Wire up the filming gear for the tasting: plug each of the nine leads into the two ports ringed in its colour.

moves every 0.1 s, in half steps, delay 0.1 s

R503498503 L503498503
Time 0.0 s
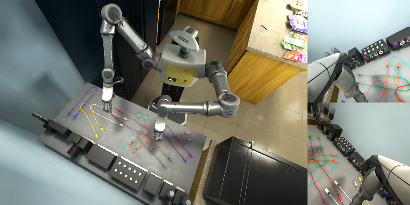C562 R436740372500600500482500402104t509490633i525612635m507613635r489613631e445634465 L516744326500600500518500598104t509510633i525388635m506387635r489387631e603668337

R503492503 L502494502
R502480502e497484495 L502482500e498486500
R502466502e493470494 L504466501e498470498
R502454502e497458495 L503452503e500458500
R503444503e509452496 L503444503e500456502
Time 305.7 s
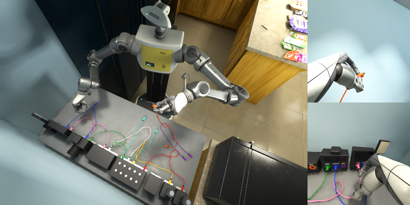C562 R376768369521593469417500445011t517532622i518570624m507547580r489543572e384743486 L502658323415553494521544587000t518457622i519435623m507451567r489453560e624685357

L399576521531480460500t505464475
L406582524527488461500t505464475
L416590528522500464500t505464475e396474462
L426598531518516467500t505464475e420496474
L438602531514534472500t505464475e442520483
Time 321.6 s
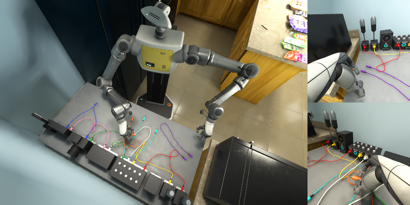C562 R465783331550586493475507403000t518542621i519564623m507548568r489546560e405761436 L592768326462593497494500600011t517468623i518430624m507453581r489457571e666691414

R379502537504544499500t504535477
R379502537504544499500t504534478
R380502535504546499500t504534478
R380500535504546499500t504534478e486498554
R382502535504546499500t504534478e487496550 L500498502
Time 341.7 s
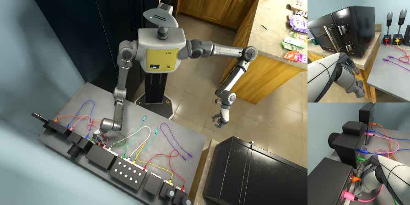C562 R409797315509583444414535538000t518540622i522562623m507548568r489546560e440773416 L629768349464593487468500595011t517468623i518430624m507453581r489457571e676691453

Rt507537477i506468475
Rt508539475i508466473
R498500502t508539475
R500500508t508538475
R503500513t508538475
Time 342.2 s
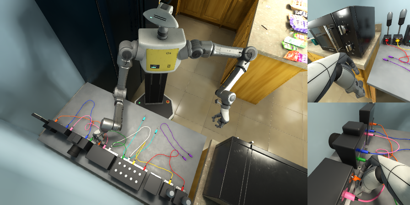C562 R409797315508582443414535538000t518541622i519563623m507548568r489546560e440774417 L629769349464593487468500595011t517468623i518430624m507453581r489457571e676691453

R506500518t507536475
R505498515t507532479i508469478m500501499r499501499
Rt506527483i506473482m500501497r499501498
Rt505523487i505477487
Rt505518491i504482491
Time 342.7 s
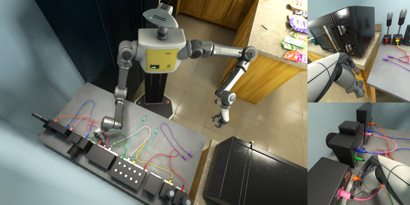C562 R410797318509582443414535538000t518541622i519563623m507549566r488547559e441775419 L629769349464593487468500595011t517468623i518430624m507453581r489457571e676691453

R498500502t504518491i503483491m500500501
R502494529503500505500
R507488569505500513500r500500501e497514551
R510486603508502520500t505521489i497480488m500499501e497518579
R510488619508504526500t506525486i495477485e502518591
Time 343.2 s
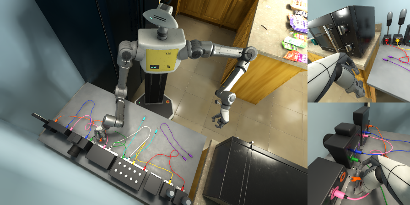C562 R411796327503584446412528539000t518541622i529561623m507549566r488547559e441777429 L628769348464593488468500595011t517468623i518430624m507453581r489457571e676691453

R510500619510504529500t507529483i498473481e505514597
R511516609510502527500t507533480i505470479e503508595
R509528590510502521500t508536476i508468475m500500501e504504583
R505534571507502516500t508538474i508466473e506502567
R502536546504502509500i508466474e504500546
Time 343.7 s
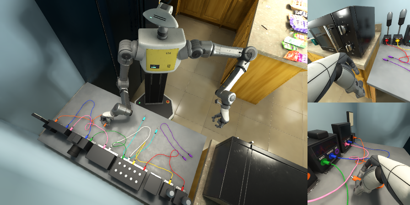C562 R414798356482587453410504543000t518541622i519563623m507548567r488547559e442779453 L629769349464593487468500595011t517468623i518430624m507453581r489457571e676691453

R501536525503502505500t507533479i507470479m500501499
R499534512t507528483i506473483m500501497r500501498
R499528504t506523487i504478487
R498518502t505519490i503483491
R497506503t506518491i503484492m500500501r500500501
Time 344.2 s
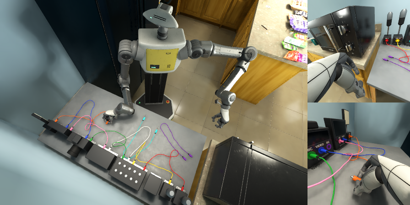C562 R414807361478587455410500544000t518541622i519563623m507549565r488547558e443779457 L629769348464593488468500595011t517468623i518430624m507453581r489457571e676691453

Rt506519491i502482491
R498502502t506523488i500478487m500499502
Rt507528484i504474483
R498500502t507528484i506475485r500499501
Rt507528484
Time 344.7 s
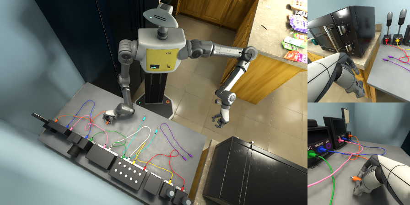C562 R414807361478587455410500544000t518540622i519562623m507549567r488547559e443779458 L628769349464593487468500595011t517468623i518430624m507453581r489457571e676691453

Rt507528484
hold
Rt504518492i503484492
R500502502498500502500t501503499i501497499
Rt500499500i500501500
hold
Rt500499500
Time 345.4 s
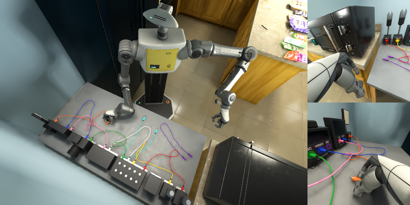C562 R414807361477586454410499544000t518539622i519563623m507548567r488546560e443779458 L629769349464593487468500595011t517468623i518430624m507453581r489457571e676691453

Rt500499500i500501500
Rt499496500i499504500
Rt499493500i499506500m500499505r500498504
R500490502m500499506r501497507
R501464506500498498500t500497500i500502500m499499506r501498508
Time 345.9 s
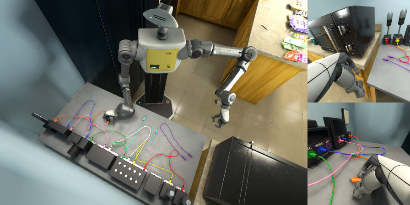C562 R414808361478586455410499544007t517535622i518567623m507548568r488546561e443779458 L628769348464593487468500595011t517468623i518430624m507453581r489457571e676691453

R507446516m499500507r500499506
R513448534m499500506r500500504e503498513
R519462545m500500506e505498526
R516476547m500500502r500500502e508496530
R515488536m500500502e508498526
